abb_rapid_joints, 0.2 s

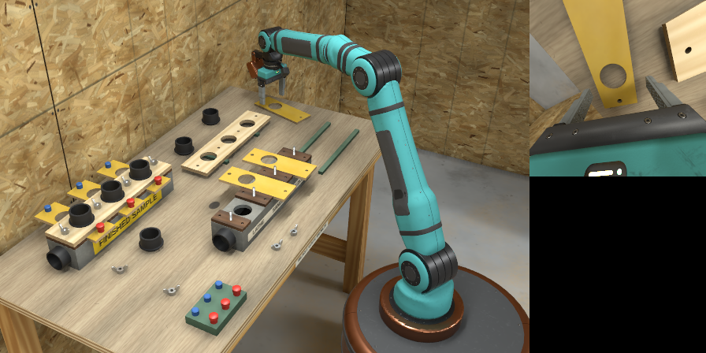R joints 32 26 77 1 77 -13, 781 -451 48, 0 1 -100, 33 95 1, 95. Base. Camera -120 1549 1157, 35 -75 -56, -91 -42 -1
MoveAbsJ [32.2,26.0,76.8,0.6,77.2,-13.4], vmax, fine, tool0;
g_MoveTo 94.5;
Set_base [0.0,0.0,0.0];

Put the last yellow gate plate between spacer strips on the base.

MoveAbsJ [32.5,26.9,76.3,0.2,76.8,-13.2], vmax, fine, tool0;
Set_base [0.0,-0.2,0.0];
